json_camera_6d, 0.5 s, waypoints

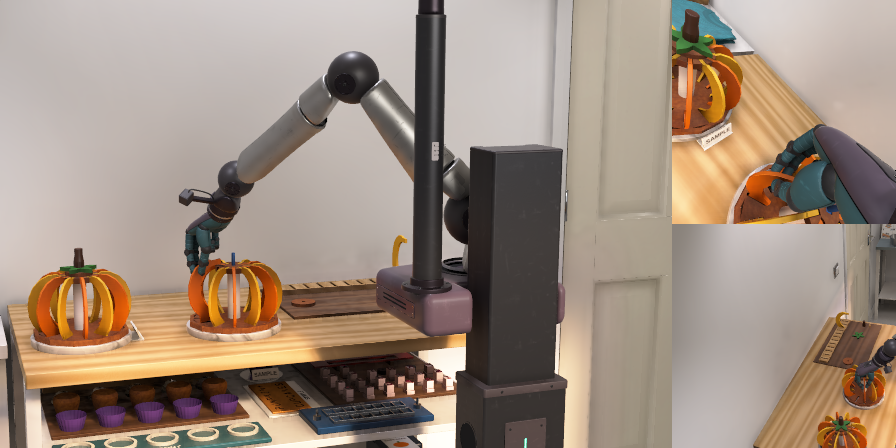R -295 95 2376, -5 99 15, -60 -15 79, 3, tips 15 37 124, 24 56 125, 7 56 126, -10 40 62, -22 39 56. Base. Camera 637, 0 -99 -17
{"arm": {"position": [-0.295, 0.095, 2.376], "rotation": [-0.800, 0.049, -0.598, -0.598, -0.149, 0.788], "gripper": 0.003, "thumb": [0.015, 0.037, 0.124], "index": [0.024, 0.056, 0.125], "middle": [0.007, 0.056, 0.126], "ring": [-0.010, 0.040, 0.062], "little": [-0.022, 0.039, 0.056]}, "base": [0.000, 0.000, 0.000]}

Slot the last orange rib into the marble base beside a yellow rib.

{"arm": {"position": [-0.295, 0.099, 2.377], "rotation": [-0.800, 0.050, -0.598, -0.598, -0.148, 0.788], "gripper": 0.000, "thumb": [0.015, 0.040, 0.123], "index": [0.024, 0.054, 0.125], "middle": [0.007, 0.054, 0.125], "ring": [-0.010, 0.041, 0.062], "little": [-0.021, 0.039, 0.056]}, "base": [0.000, 0.000, 0.000]}
